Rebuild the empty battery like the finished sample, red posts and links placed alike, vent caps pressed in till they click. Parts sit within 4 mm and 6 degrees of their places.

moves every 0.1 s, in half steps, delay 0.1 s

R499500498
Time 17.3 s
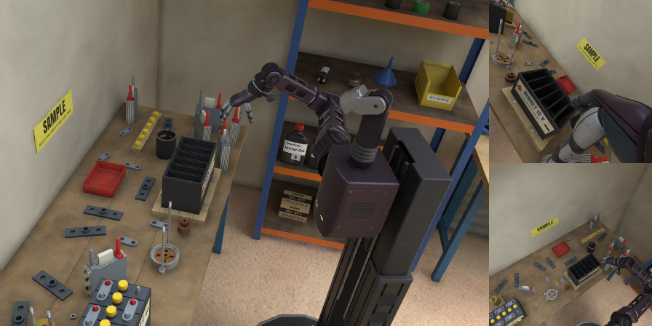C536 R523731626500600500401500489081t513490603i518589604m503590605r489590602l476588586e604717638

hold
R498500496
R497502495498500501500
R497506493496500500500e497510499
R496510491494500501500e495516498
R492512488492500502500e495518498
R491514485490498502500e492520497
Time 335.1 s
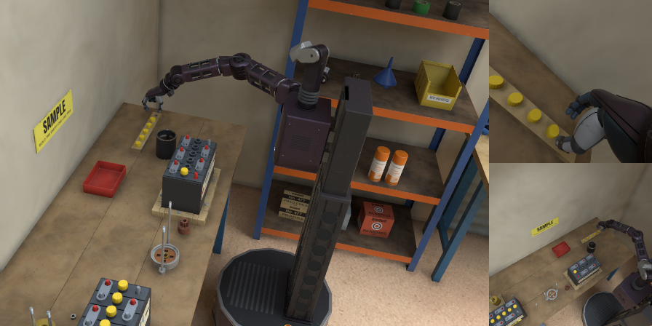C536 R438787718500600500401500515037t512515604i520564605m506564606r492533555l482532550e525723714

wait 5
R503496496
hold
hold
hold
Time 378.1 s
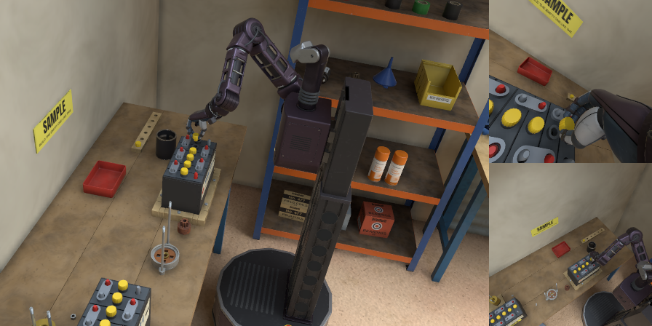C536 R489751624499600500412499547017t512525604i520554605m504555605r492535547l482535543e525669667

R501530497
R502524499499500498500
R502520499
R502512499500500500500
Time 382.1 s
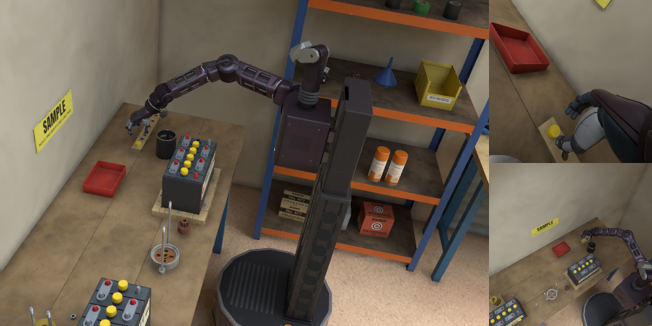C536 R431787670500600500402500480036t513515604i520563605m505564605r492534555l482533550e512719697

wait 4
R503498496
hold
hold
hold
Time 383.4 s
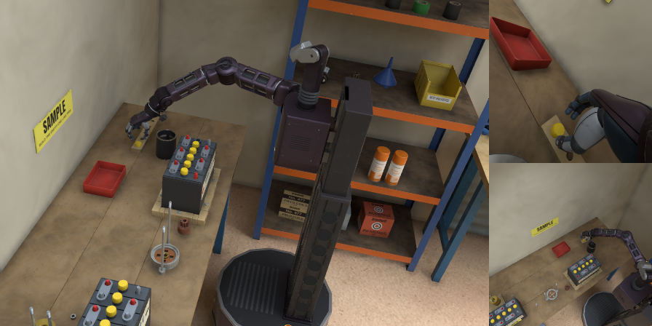C536 R431792670500600500402500480036t513515604i520563605m505564605r492534555l482533550e512722696

R502528499
R502516499
hold
hold
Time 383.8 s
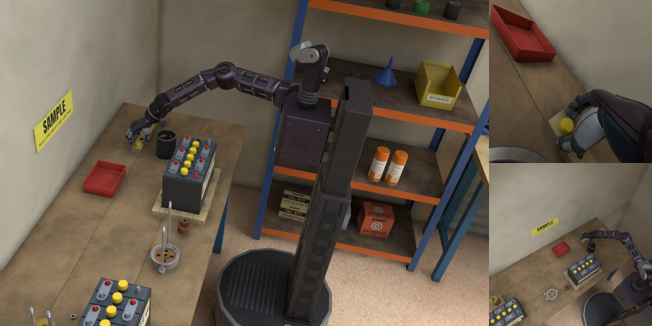C536 R431798670500600500402500480036t513515604i520563605m505564605r492534555l482533550e511726696

R501498497
hold
Rt500512500i500489500m500489500
Rm500488500
Rt500512500i499489500m500488500
Rt500502499i499500500m500499499
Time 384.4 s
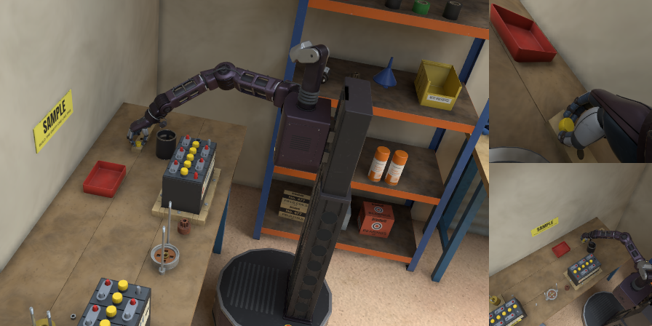C536 R431798670500600500402500480019t513523605i521554605m505555606r492534555l482533550e511726695

Rt501507497i499500499m500498498r500500499l500500499
Rt501513496i499497499m500496497r500500497l501500498
R502496499t501513496i499495498m500494497
R501490497i499494498m500492497l501500498
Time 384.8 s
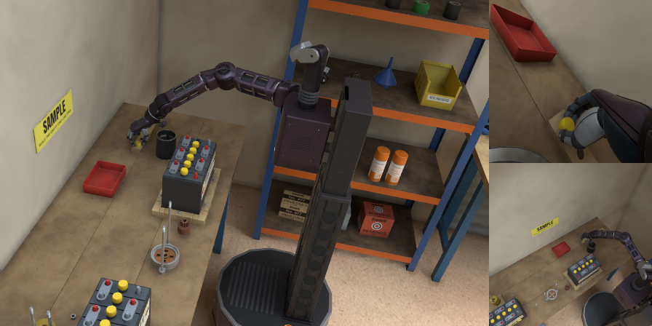C536 R431798670500600500402500480018t513525604i520555605m505556605r492534554l482533549e511726695

R501482497t500507498i500495499m500494498r500500498l500500498
R501474497i500496499r500500498
R504464498500498500500t500508498r500500498l500500498
R504452498500496500500r500500498
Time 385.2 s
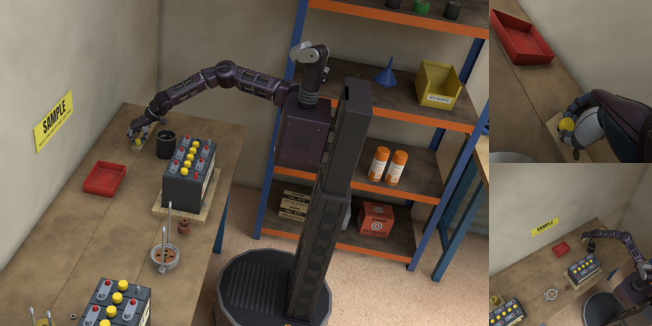C536 R431795670500600500402500480018t513524604i520554605m505555605r492533551l482533546e511725696

R505434497500494500500e509462514
R511420495500494500500r500500498l500501498e511448515
R519408493500494500500
R531400490502492499500
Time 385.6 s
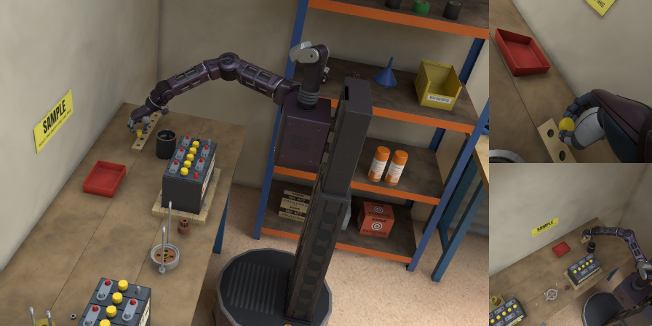C536 R432782670500600500403500477018t513524604i520554605m505555605r492533549l482534544e513717699

R541402488500490500500
R550406485499490498500t500511497i499496499r500501499l500501499
R552412484499492498500t501513497m500493498e540444528
R550420483499492498500t501513496i499495499e536448521
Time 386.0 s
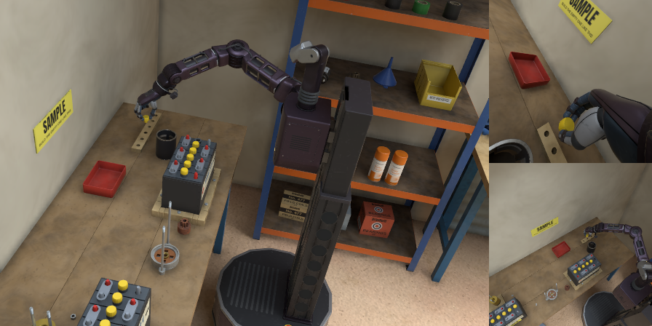C536 R440764668500600500404500471018t512524604i520554605m505555605r492534548l482535543e519706705

R538440487r499501499
R521470492m499492497
R507490497i499494498r499501500
Rt501510497i499495498m499493497r500501500
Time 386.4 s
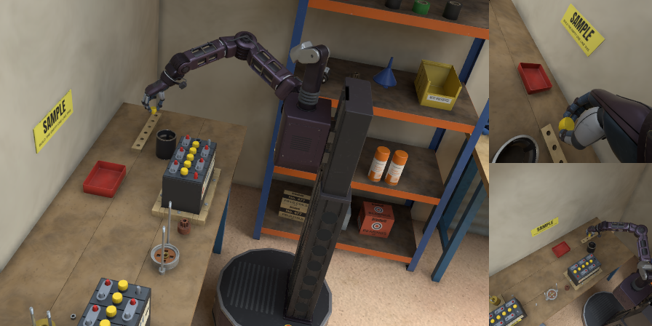C536 R446754666500600500405500468017t512525604i520554605m505556605r491535547l482535543e525698708

Rt500508498i499496499m500494498
hold
B494506500
B483517500
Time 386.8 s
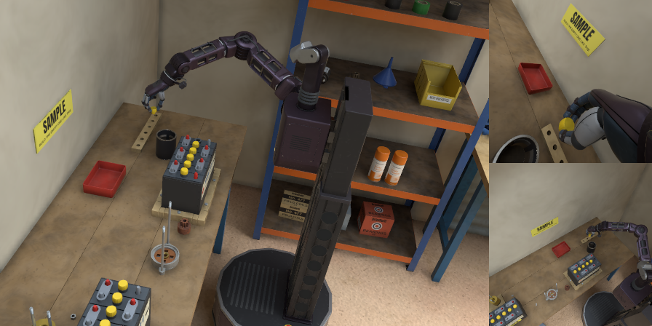C536 R446754666500600499405500468018t512524604i520554605m505555605r492536547l482535543e525698708

B471529501
B464536502
R506496493503500501500 B461539502
B464536502
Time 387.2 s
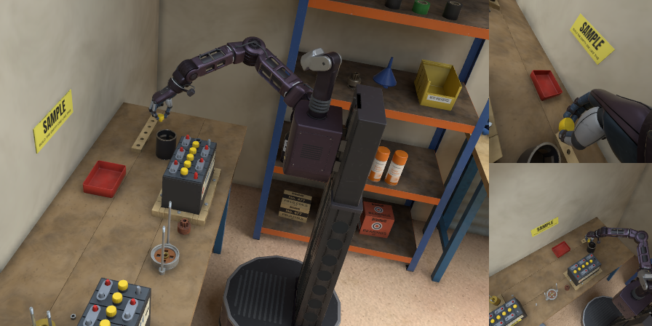C536 R456753651500600500405500468018t512524604i520554605m505555605r492536547l482535543e533698696

B472528501
R497502504 B483517501
hold
hold
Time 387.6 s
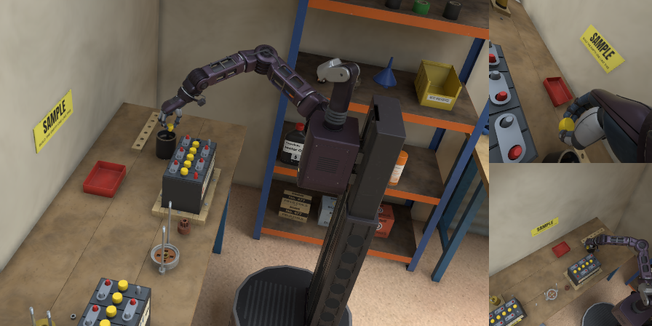C536 R465753639500600500405500468018t512524604i520554605m505555605r492536547l482535543e543698682

hold
hold
hold
R524470489500494500500
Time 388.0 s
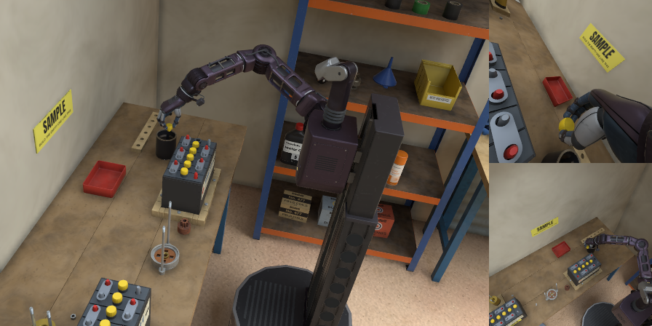C536 R464754640500600500405500468018t512524604i520554605m505555605r492536547l482535543e543698682

R547450487500486500500
R575442480501480502500
R594460474500480500500t501510497e555474536
R596478470500480500500t501512497i500495499m500493498
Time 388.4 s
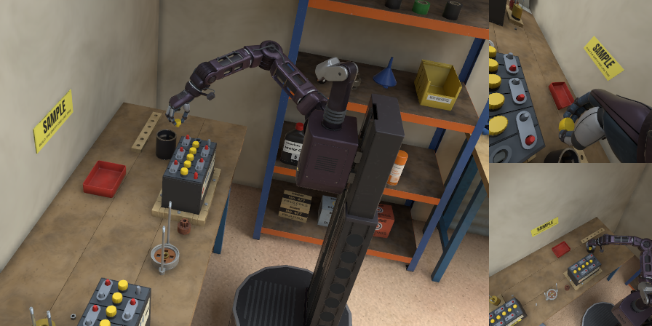C536 R474746638499600500409500459018t512524604i520554605m505555605r492536547l482535543e548695686

R588494472499482498500t501513496m500493497
R566510480499486498500
R547522487499490498500t501513496i499494498m500492497
R525524493
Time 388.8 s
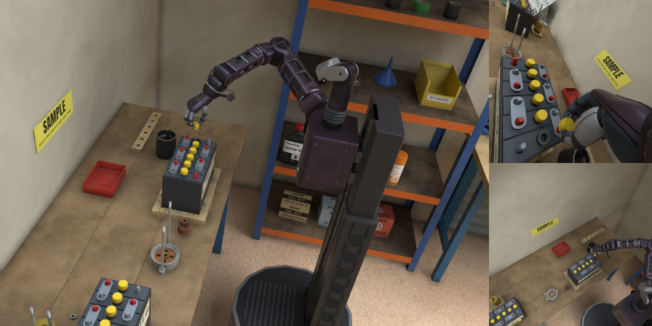C536 R489745634499600500414499450017t512525604i521554605m505555605r492536547l482535543e556693692

R510520493502496499500
R501516497t501511497i499496499m500493498
R501512497t500509498i499497499m500494498
R502508499
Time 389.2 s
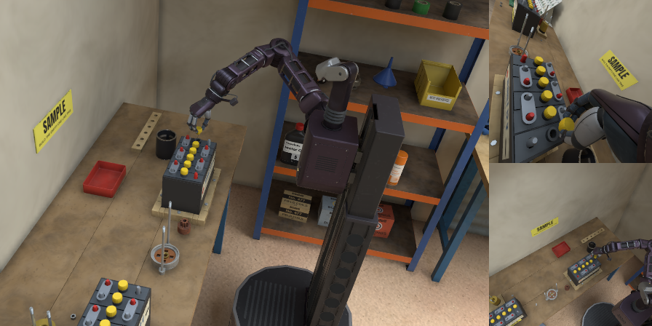C536 R491749633500600501415500447017t512525604i521553605m505555605r492536547l482535543e557695693

R501504497
hold
hold
hold
hold
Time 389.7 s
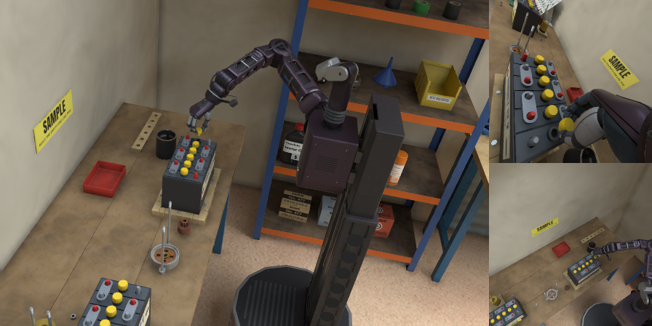C536 R491750633500600501415500447018t512524604i520554605m505555605r492536547l482535543e556695693

R503514501498500501500
R504528503e502506504
R504534503e500510504
R502528499
R501524497
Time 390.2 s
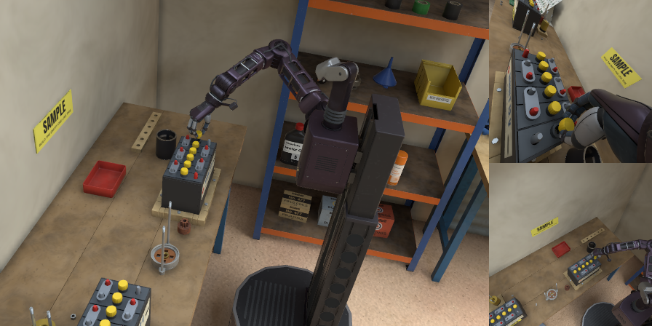C536 R491754634500600500415499447018t512524604i520554605m505555605r492536547l482535543e556696693

R501520497
R501512497
Rt502509498
hold
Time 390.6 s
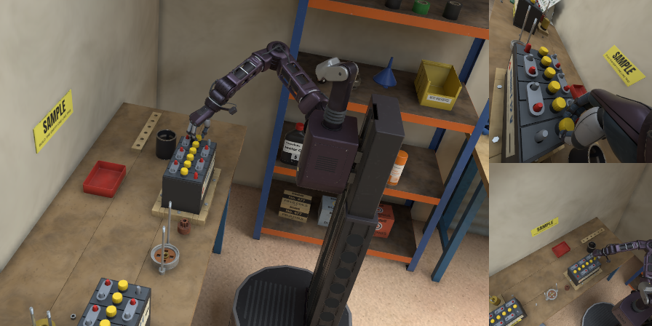C536 R491758634500600500415499447018t512524604i520554605m505555605r492536547l482535543e555698694

hold
R501498497t500505499i500498500m500497499
Rt499500500i500499500m500501500
Rt499498500i500502500m500503500
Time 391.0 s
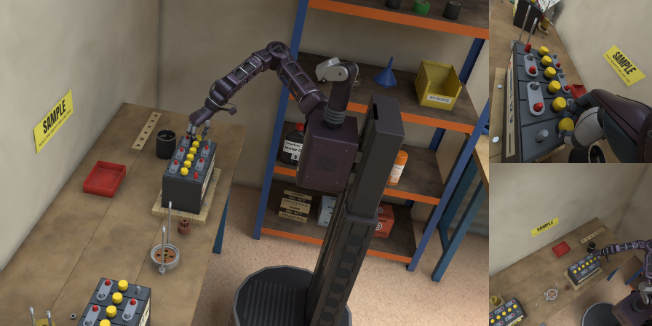C536 R491759634500600500415499447018t513524604i520554605m505555605r492536547l482535543e555698694

R501498497t499496500i500504500m500504500
Rt500495500i500507500m500505500r500500501l500500501
Rr500498503l500500503
Rt501497500r500499505l501498504
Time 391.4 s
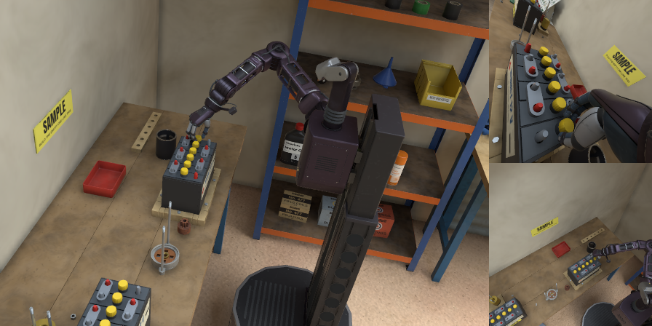C536 R491758634500600500415499447026t512520605i521557605m505559605r492536547l482535543e555698694

R501498497r500499503l500499503
R501484497i499500500l501498503
R501468497t500505500i499497500m500496500r500500504l500499504
R502468499i500496500m500495500
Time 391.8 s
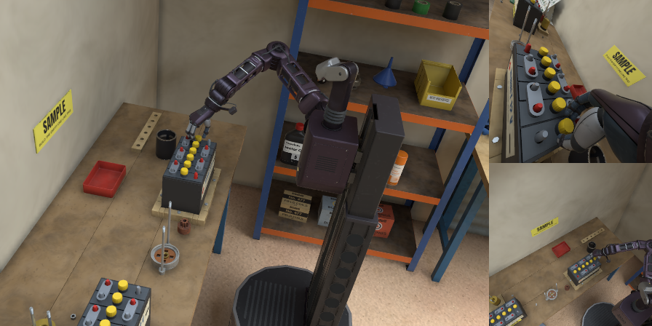C536 R491758633500600500415500447031t512518605i520561605m505561605r492534551l482534547e555698694

Rt500505500i500496500m500495500l500500502
Rt500505500i500496500m500495500
Rt500504500i500496500m500495500
Rt500504500i500496500m500495500
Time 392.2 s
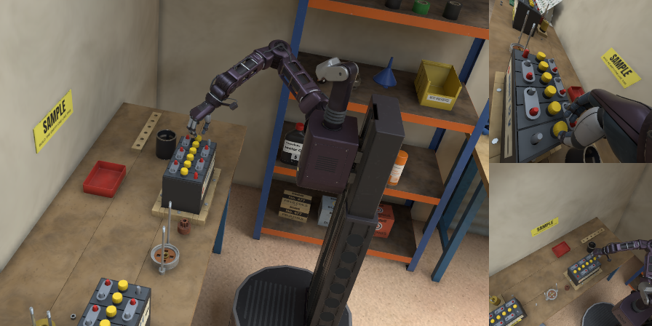C536 R491754634499600500415499447021t513523605i520557605m505556605r492534555l482533550e557697694

Rt500504500i500496500m500495500
Rt500505500i500496500m500495500
Rt500505500i500495500m500495500
Rt500504500i500495500
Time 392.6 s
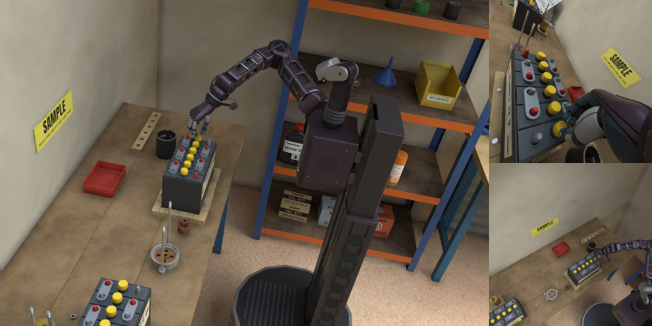C536 R491754634500600500415499447010t513528605i520552605m505550606r492534555l482533550e556697694

Rt500503499i500499500m500498499
Rt501511496i499495498m500495497r500500499l500500498
Rt500501500i500499500m500501500r500499500l501500500
R499502498t500498501m500501501
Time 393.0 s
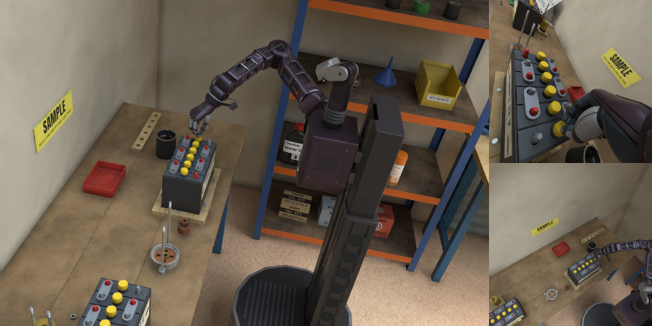C536 R491754634500600500415499447000t513534604i520548605m505546604r492534555l482533550e556697694

R497504499r500500501l500500501
R497514499
R500522500
R502526499
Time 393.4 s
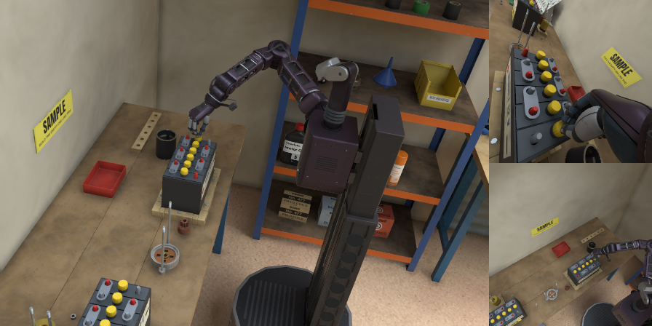C536 R491755634499600500415499447002t513532605i520547605m505546605r492534556l482533550e556698694

R502530499
R502530499
Rm500501500
R500530500
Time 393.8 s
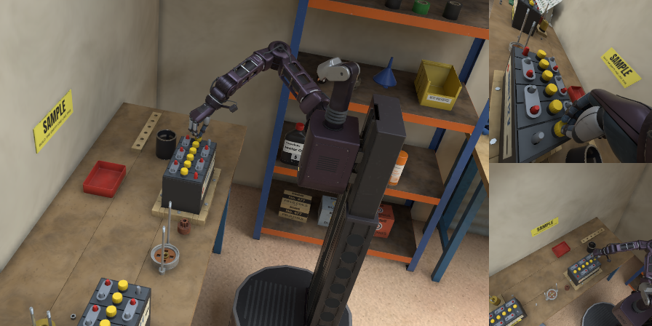C536 R491756634498600499415498447002t512532604i520547605m505546605r492534556l482533550e556698694

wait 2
R500508500e501494497
R498488496
R495482480501500497500i500499500
R495482461
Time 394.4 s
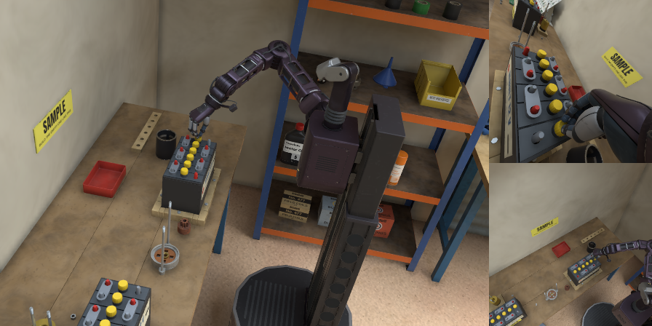C536 R491755634500600500415500447002t512533604i520547605m505547605r492534556l482533550e556697693

R495494447
R495508447
R496520464
R499526485
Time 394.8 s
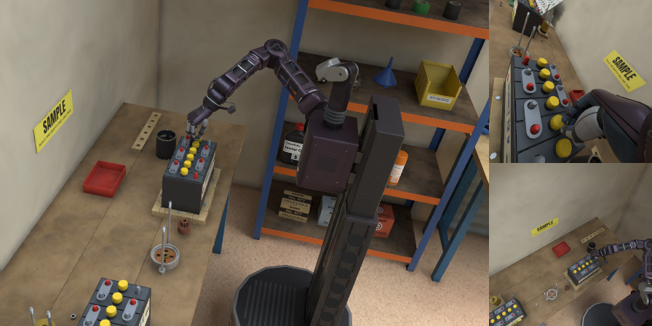C536 R490754626500600500415500448002t513532605i520546605m505547605r492534556l482533550e551694688

R501526497
R502530499
R502530499
R500530500
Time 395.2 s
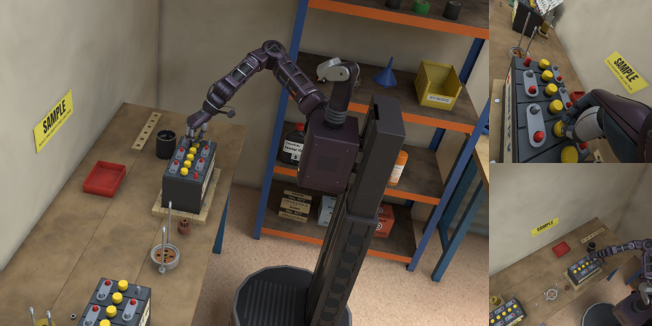C536 R489756624499600499415498448002t512532604i520546605m505547605r492534556l482533550e549695687

hold
Rm500500501
Ri501501501
R498518501e499498498
R498496501t502500501
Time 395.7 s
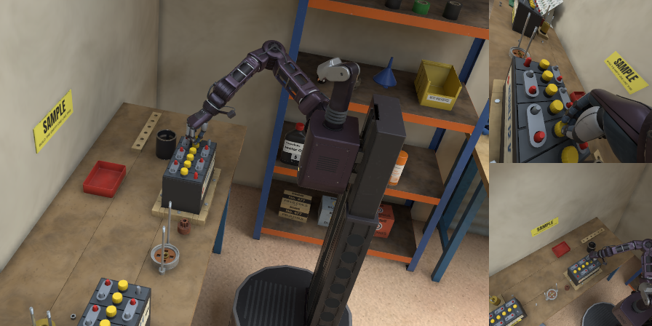C536 R489756624499600499415499448001t512532604i520546605m505547605r492534556l482533550e549695687

R498484490i501502500
R497480470t502499500
R496488453t500500499
R494502445t499500500i499500500
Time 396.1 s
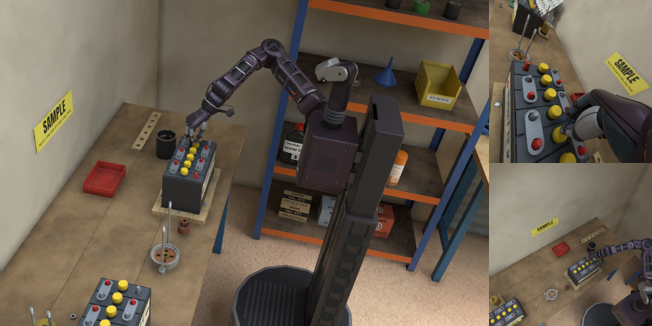C536 R489753620500600500415500448002t513532605i521547605m505547606r492534556l482533550e549693685

R495516456t499500500
R498524477
R501526493i500499500
R502528499m500501500e496506500
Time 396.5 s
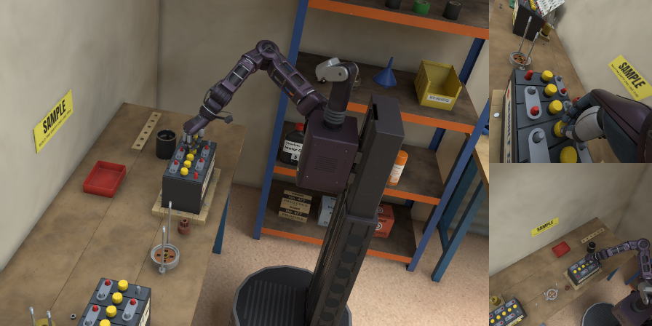C536 R488755614499600500415499447002t513532605i519547605m505546605r492534556l482533550e544693680

R500532500
hold
R500530500
hold
Ri501500500
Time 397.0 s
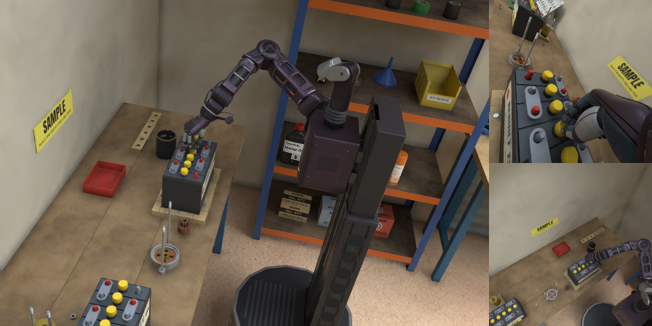C536 R488756614498600499415498448002t512532604i520547605m505546605r492534556l482533550e543692680

R500526500
R500508500
R499488498
R498482481
R496482462
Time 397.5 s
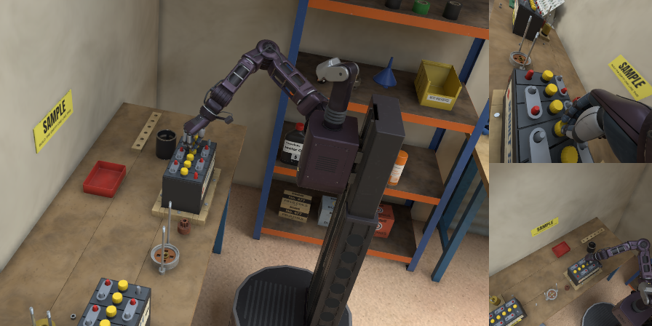C536 R488755614500600500415500448002t512532604i520547605m505547605r492534556l482533550e544692679

R496496449
R493508448i499500500
R495520465e480500472
R499526485
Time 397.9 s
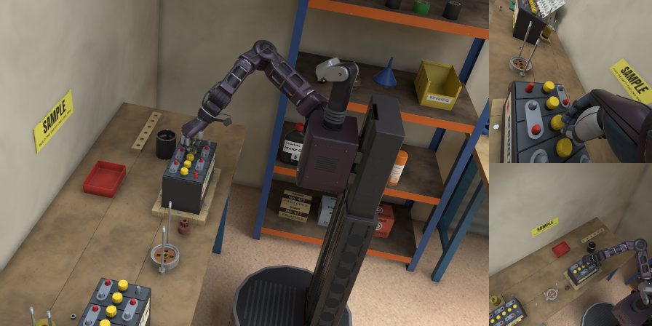C536 R487754605500600500415500448002t512532604i520547605m505547605r492534556l482533550e540691673

R503526496
R502530499
R502530499i501500500
Ri501500500
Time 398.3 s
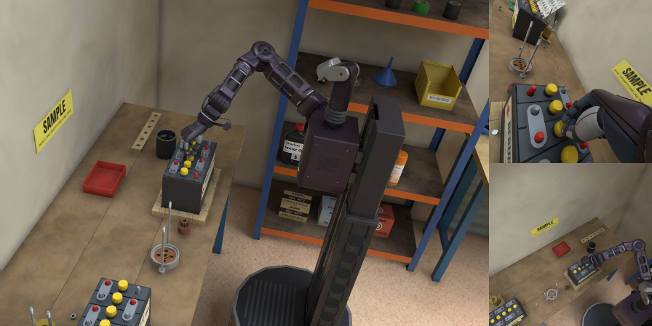C536 R486756604499600499415498448002t512532604i519547605m505547605r492534556l482533550e538691672

R500530500t501500500
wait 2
R500508500t502499501
R498488496
R497482479
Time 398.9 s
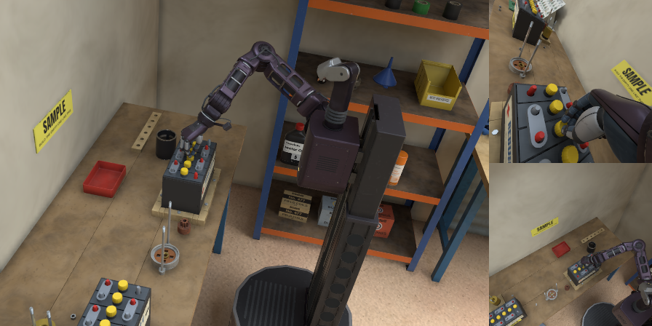C536 R487756604499600500415499448002t512533604i520546605m505547605r492534556l482533550e538691672

R495482461
R496496449
R494508450t499501500e478496457
R497518466
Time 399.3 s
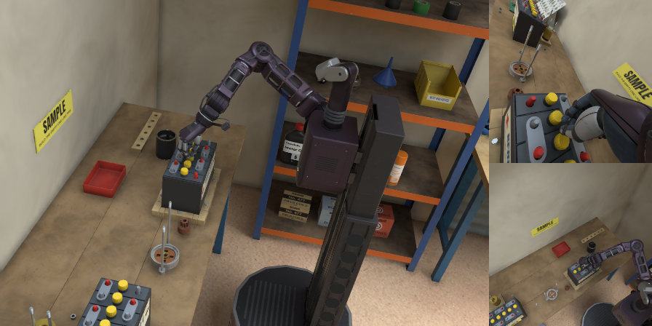C536 R486753598500600500415500448003t513531605i520547605m505547605r492534556l482533550e536690667

R499524485
R503528496
R502530499
R500530500t501500499
